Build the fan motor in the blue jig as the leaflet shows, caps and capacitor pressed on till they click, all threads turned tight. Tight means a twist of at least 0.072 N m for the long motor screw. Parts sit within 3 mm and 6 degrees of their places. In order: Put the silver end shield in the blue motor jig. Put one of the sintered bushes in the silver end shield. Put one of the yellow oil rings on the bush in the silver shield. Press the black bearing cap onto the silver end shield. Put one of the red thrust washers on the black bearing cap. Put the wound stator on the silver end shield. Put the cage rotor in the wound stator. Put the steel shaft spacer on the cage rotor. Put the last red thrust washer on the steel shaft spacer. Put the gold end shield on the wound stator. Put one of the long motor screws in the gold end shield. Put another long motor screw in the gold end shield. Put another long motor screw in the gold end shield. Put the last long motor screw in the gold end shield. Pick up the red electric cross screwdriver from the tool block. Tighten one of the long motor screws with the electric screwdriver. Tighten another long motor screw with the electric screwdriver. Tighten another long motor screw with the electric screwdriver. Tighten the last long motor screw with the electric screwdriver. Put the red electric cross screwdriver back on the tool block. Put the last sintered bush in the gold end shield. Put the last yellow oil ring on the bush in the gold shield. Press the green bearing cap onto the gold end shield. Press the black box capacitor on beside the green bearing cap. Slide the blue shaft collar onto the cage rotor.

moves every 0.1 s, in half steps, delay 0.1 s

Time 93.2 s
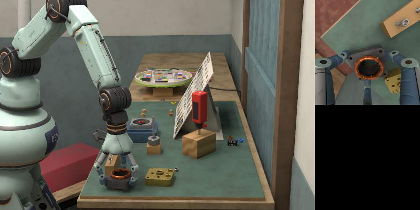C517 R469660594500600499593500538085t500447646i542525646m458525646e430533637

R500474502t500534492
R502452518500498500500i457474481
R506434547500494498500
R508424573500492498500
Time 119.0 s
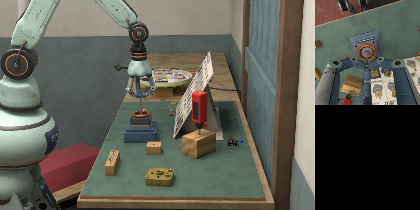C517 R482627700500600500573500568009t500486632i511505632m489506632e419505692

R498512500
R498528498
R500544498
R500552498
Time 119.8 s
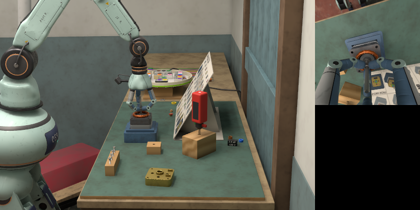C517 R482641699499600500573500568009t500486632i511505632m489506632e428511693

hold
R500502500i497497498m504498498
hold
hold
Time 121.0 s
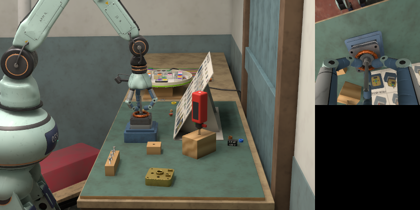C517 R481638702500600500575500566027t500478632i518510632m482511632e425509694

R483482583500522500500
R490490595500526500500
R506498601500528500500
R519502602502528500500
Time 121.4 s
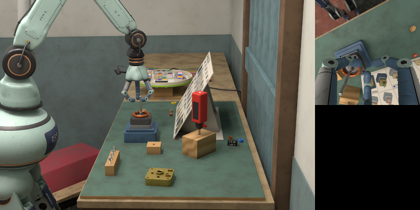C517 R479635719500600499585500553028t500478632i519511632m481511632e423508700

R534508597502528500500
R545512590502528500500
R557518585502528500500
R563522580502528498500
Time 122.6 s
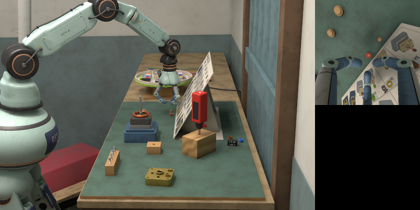C517 R511655763499600499600501497028t500478632i519511632m481511632e449545726

R502512500502504498500
hold
R500500498500500500500
hold
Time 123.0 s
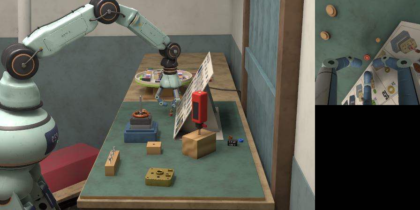C517 R512656763500600500600500495028t500478632i519511632m481511632e449545726

R500500500
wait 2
R500510500
R500524500
R498536500
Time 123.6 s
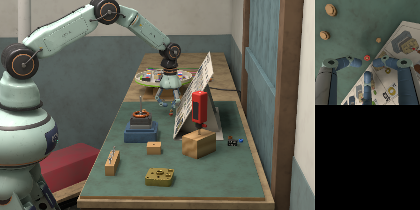C517 R512659763500600500600500495028t500478632i519511632m481511632e450547727

R498540500
R500534500
R500522500
hold
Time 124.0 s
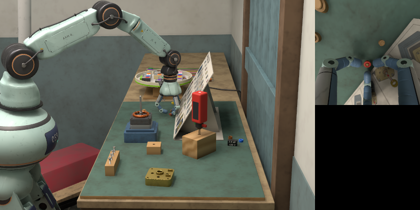C517 R511666763500600500600500495028t500478632i519511632m481511632e451551727

R500504500
hold
R500500500
Rt500506500i496498500m504498500
hold
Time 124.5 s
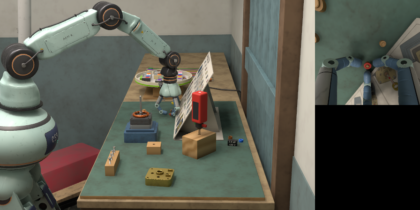C517 R511666763500600500600500495027t500479632i518511632m481510632e451551728

Ri496498500
Rt500504500i496497500m504498500
Ri496497500m504498500
Rt500503500i496497500
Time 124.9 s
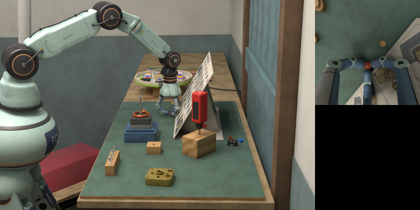C517 R511666763500600500600500495015t500485632i514508633m486508632e451551727

Rt500504500i496498500m504498500
Rt500499500i499500499m501500500
Rt500501498i496499497m504498497
Rt500501498i495498496
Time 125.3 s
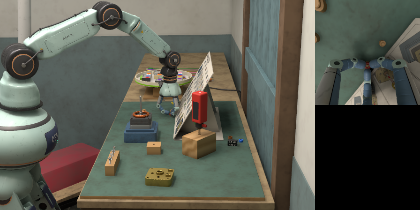C517 R511666763500600500600500495012t500486632i512507632m487507632e451551727

R500500500i496498497
R500486500
R498470496502498498500
R490452477500490498500
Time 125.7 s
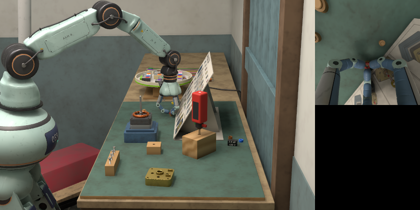C517 R511663762500600500600500496012t500486632i512507632m487507632e450548727

R480442456500482500500
R469436437500476502500
R464438425500472502500
R463440421500470500500
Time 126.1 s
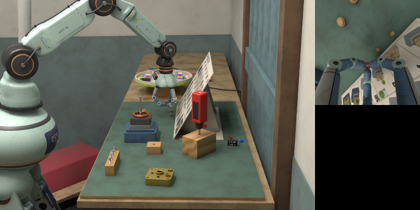C517 R505650750501600501599499513012t500486632i512507632m487507632e444533718

R463444419498470500500
R463446419498472502500
R461446418498472502500
R461446416498470502500
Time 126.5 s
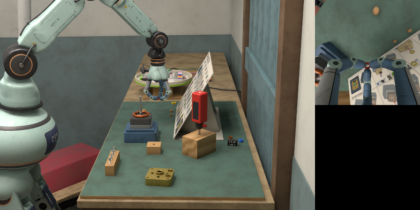C517 R497638732501600501594499534012t500486632i512507632m487507632e435518708

R461446416498470502500
R461448414498472500500
R459452414498472500500
R461458418498472502500
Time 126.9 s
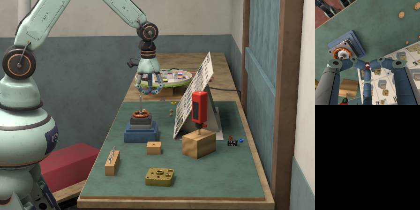C517 R488626714502600501584498554012t500486632i512507632m487507632e423507698

R466464429500476502500
R475474442500482502500
R480486454498486502500
R488502473498490500500
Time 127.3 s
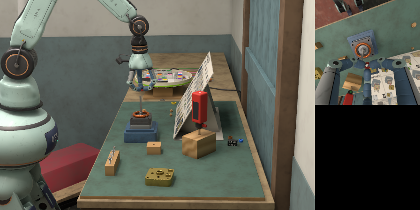C517 R482621701501600501575499566012t500486632i512507632m487507632e415503692

R495512490
R498512498
R500506500498500502500
hold
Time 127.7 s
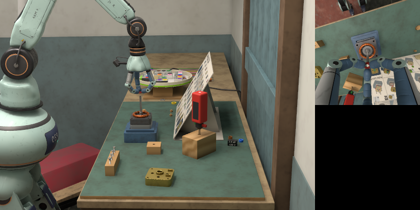C517 R482623699501600500574500568012t500486632i512507632m487507632e416503692

hold
hold
R500502500
R500506500
R500508500
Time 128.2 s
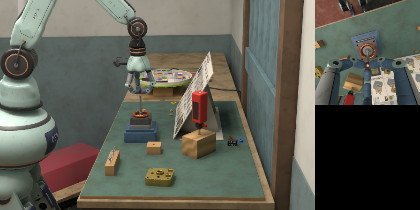C517 R482623699500600500574500568012t500486632i512507632m487507632e416503692

R500510500
R500510500
R500510500
R500512500
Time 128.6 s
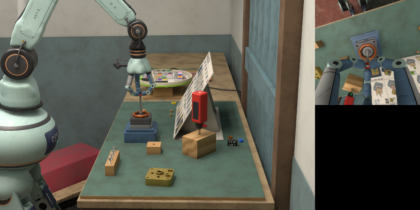C517 R482625699500600500574500568012t500486632i512507632m487507632e417504692

R500512500
R500510500
hold
hold
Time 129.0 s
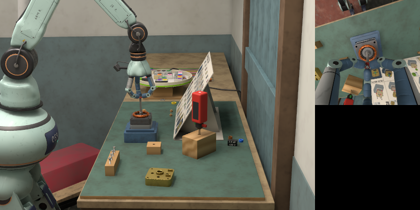C517 R482627699500600500574500568012t500486632i512507632m487507632e419505692

hold
R500512500
R500526500
R500540500
R500548500
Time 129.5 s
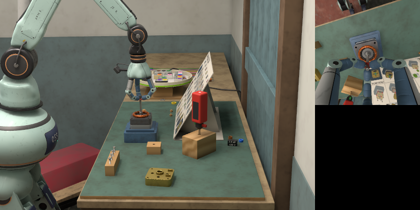C517 R481631699500600500574500568012t500486632i512507632m487507632e422506693

R500546500
R500536500
R500526500
R500518500
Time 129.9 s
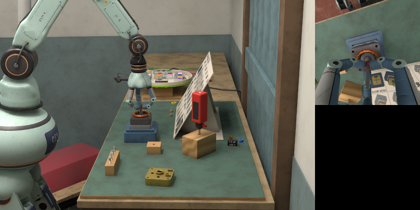C517 R482640699500600500574500568012t500486632i512507632m487507632e427510693

hold
hold
hold
hold
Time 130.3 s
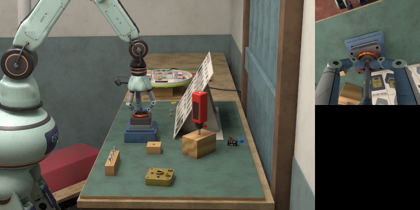C517 R482642699500600500574500568012t500486632i512507632m487507632e428510693

hold
Ri497497498m503498498
Rt500501499i499499499m501499499
Rt500499500i500501500m499500500
R500500500t500497500i502502500m498502500
R500490498t500495500i504503500m496503500
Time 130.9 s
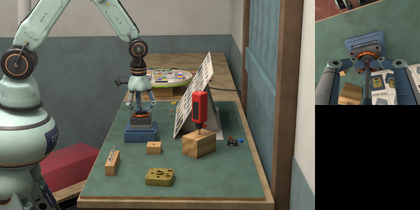C517 R482642699500600500574500568014t500485632i512507632m487507632e428510693

R500474498i505503500
R500454500
R500438500t500499501i502501501m499501501
R498440500t500499501
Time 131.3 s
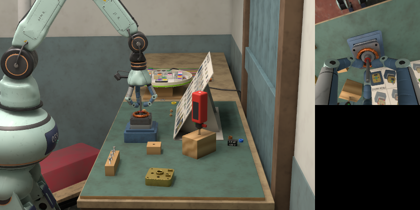C517 R482632699501600500574500568023t500481632i517509632m483510632e422506693

R500448500
R502464500
R502478500
R500490500
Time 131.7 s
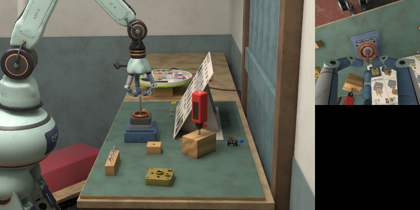C517 R482624699500600500574500568024t500480633i517510633m483510633e417503692

hold
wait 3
Rt500497502i502502502m497501502
Rt500485511i513508511m486508511
Rt500463516i533519516m467519516
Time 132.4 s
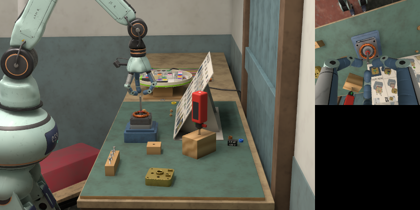C517 R482624699500600500574500568031t500476636i520512636m480512636e416503692

Rt500452513i547527512m454527512
Rt500458504i542524503m459524503
Rt500471498
hold
